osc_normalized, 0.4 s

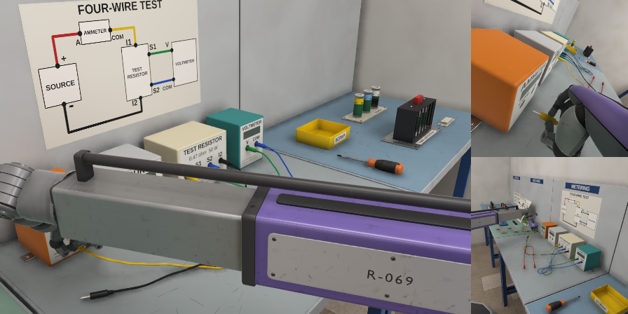R 779 -134 51, 22 -10 -97, -42 -91 0, 0, tips 16 37 105, 19 56 103, 7 33 78, -8 30 71, -17 31 63. Base. Camera 304 426 532, 26 -88 -40, -96 -28 0

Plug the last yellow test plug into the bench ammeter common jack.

[0.081, -0.039, 0.002, -0.004, 0.001, -0.027, 1.00, 0.000, 0.000, 0.000, 0.000, 0.000, 0.000, 0.000, 0.000, 0.000, 0.000, 0.000, 0.000, 0.000, 0.000, 0.000, 0.000, 0.000, 0.000]
